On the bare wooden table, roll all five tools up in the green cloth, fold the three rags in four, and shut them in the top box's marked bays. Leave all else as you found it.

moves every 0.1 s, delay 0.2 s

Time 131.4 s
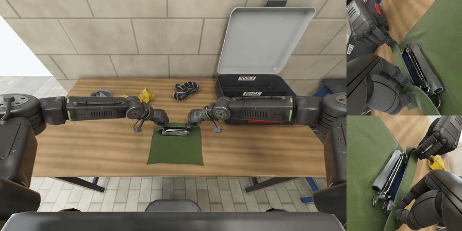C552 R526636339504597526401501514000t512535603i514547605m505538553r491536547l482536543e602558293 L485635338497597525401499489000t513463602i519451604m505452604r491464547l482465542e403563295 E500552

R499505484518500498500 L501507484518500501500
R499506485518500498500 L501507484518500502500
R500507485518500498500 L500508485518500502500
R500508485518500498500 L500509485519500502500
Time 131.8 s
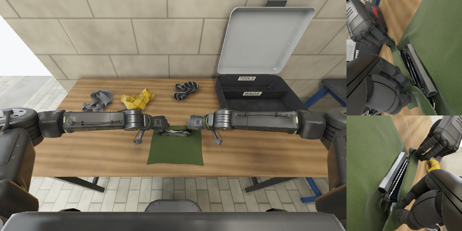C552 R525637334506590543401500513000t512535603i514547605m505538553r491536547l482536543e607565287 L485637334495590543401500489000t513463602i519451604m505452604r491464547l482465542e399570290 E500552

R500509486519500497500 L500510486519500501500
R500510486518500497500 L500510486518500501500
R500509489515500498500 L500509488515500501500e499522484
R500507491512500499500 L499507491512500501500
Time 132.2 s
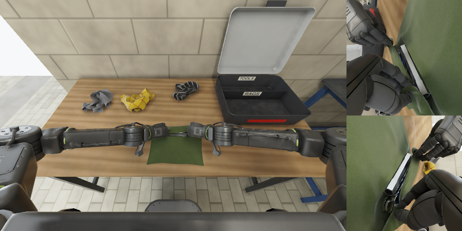C552 R525640331508580560401500513000t512535603i514547605m505538553r491536547l482536543e610575280 L485640330494579561401500489000t513463602i519451604m505452604r491464547l482465542e397580283 E500552

L500504494
L500502497
R500500498
hold
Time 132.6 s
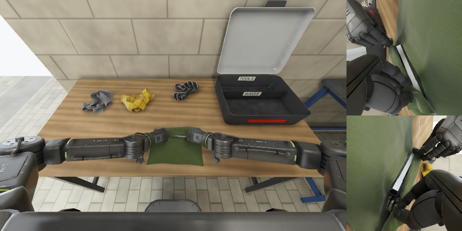C552 R525642329509571569401500513000t512535603i514547605m505538553r491536547l482536543e610583275 L485642328493571570401501489000t513463602i519451604m505452604r491464547l482465542e397586279 E500552

hold
hold
R500500497501500499500 L500500497501500501500
R500500495502500499500 L500500495
R499500493503500499500 L500500493503499501500
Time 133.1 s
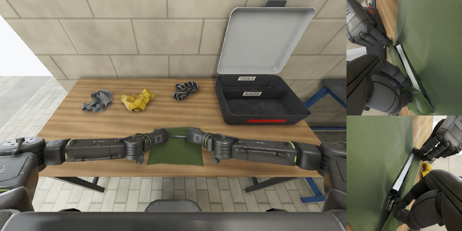C552 R525642328509571570401500513000t512535603i514547605m505538553r491536547l482536543e611583274 L485642327493571570401501489000t513463602i519451604m505452604r491464547l482465542e397587279 E500552

R499500491504500500500 L500500491504499501500
R499500489504500500500 L500501491504499501500
R499501489504500500500 L500502490504500501500
R500503489504501499500 L500503490
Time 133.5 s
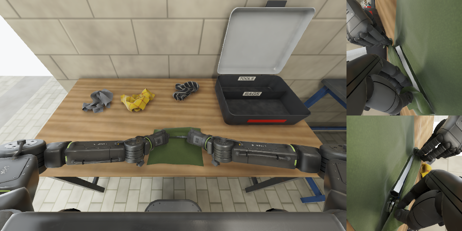C552 R525642326510569572401500513000t512535603i514547605m505538553r491536547l482536543e611584273 L485642326491569572401500489000t513463602i519451604m505452604r491464547l482465542e397588277 E500552

R500504489504500499500 L500504490503500500500
R500505489503500499500 L500505490503500500500
R500506490 L500506491503500500500
R500508492502500500500 L500507492
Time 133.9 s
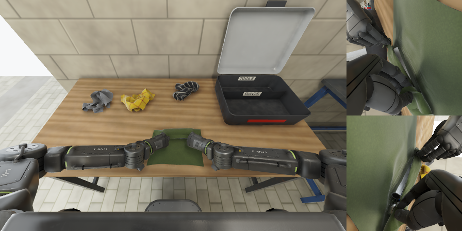C552 R525643323510565575401500513000t512535603i514547605m505538553r491536547l482536543e611587270 L485643323491566575401500489000t513463602i519451604m505452604r491464547l482465542e397590275 E500552

R500508494 L500508494
R500508496 L500508496501500500500
R500506498 L500506497
hold
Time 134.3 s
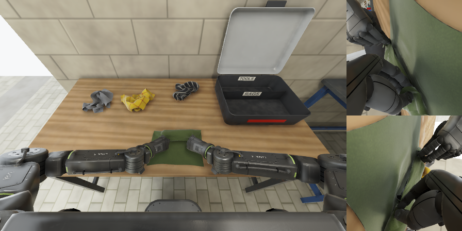C552 R525646321510564576401500513000t512535603i514547605m505538553r491536547l482536543e611589268 L486646321491564576401500489000t513463602i519451604m505452604r491464547l482465542e397593273 E500552

hold
R500500499
hold
hold
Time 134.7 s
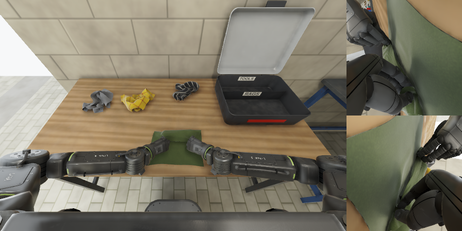C552 R525647321510564576401500513000t512535603i514547605m505538553r491536547l482536543e611590268 L486647321491564576401500489000t513463602i519451604m505452604r491464547l482465542e397594273 E500552

Rt502510497i502489496r500500501 L499500500t501493497i500506498m500504498
R501499499t501503499i501495498m500498503r500499503l501499503 L498500500t501494498i500505499m500504499
R502499499t500492501i499505500m500500505r501498507l501498505 L497500499t500499499i500502499m500501499r500500501l501501502
R503499499t500493501i499504501m500499506r500499505l501498506 L496500499t499505501i500499500m500498500r501502505
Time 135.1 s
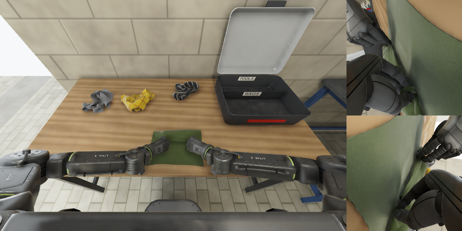C552 R525647321510564576401500513000t512535603i514547605m505538553r491536547l482535543e611590268 L486647321491564576401500489000t514463602i519451604m505452604r491464547l482465542e397594273 E500552

R503499499t500487501i499510501l500499502 L496500499t499516502i500491500m500490501r500501505l501503505
Rt500490500i499509500m500500502r500500502l500500501 Lt499517503i501489501m500488502r500502506l501502506
R502499499i500506500m500500502l500500501 Lt500512502i501490501m500491501r500501504
Rt500497500m500500502 L499499499i500496500m500497500l500500502
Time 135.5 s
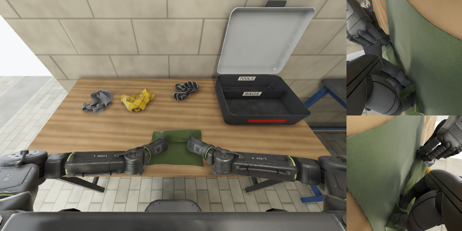C552 R526647321510564576401500513008t512525604i513554606m505536559r491534553l482533548e611589267 L484647321491564576401500489013t513472603i519447605m505447604r491465551l482467546e396593272 E500552

Rr500500501l500500501 Lt500501500r500500502l500500501
Rm500500502 Li500501500r500500501
hold
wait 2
R501496495498500500500t501499500i500501500e502494503 L498496495498500500500t500501500i500499500m500499500
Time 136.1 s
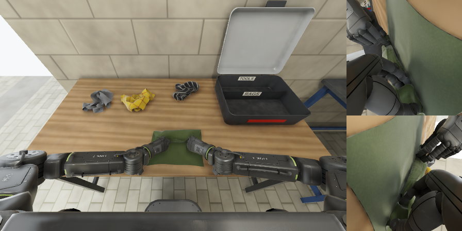C552 R526647321510564576401500513015t512520604i513559606m505536562r492534555l482533549e612589267 L484647320491564576401500489026t513480605i520441605m505441605r492466555l482468550e396593272 E500552

R503492490496500500500t501498500i500502500 L496491490496500500500t500502500i500498500m500498500
R506486484492500501500t500498500 L493486484492501499500
R509482481489500501500t500498500 L490482481489501499500t500502500
R511480481486500502500 L488479481486500498500m500499500
R512479482484500502500i500501500 L487479482484500498500i500499500
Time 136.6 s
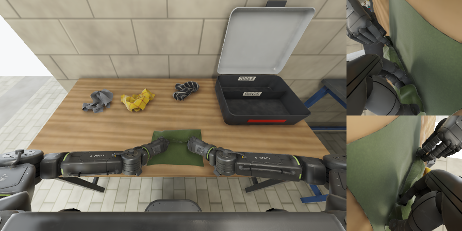C552 R527645318510567574401500513017t513519604i513560606m505536562r492534555l482533549e613586267 L483645318491567574401500489029t513481605i520440605m505440605r492466555l482468550e394591271 E500552

R512479484482499503500 L486479484482500498500
R512480485480499503500 L484480486480500498500
R512481487479498503500 L483481488479500498500
R512481489478498503500 L483481490478500498500
